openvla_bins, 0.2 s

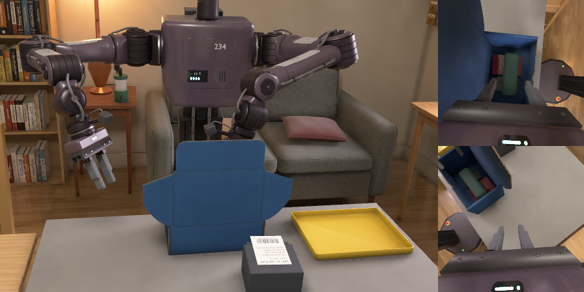R -277 85 1158, 36 91 19, -38 33 -86, 30. L 1 107 1240, -37 88 29, -18 -38 91, 62. Base. Camera 1493, 4 -92 -38

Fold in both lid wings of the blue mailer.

142 117 114 131 104 122 70 157 92 121 129 128 128 144 128 128 128
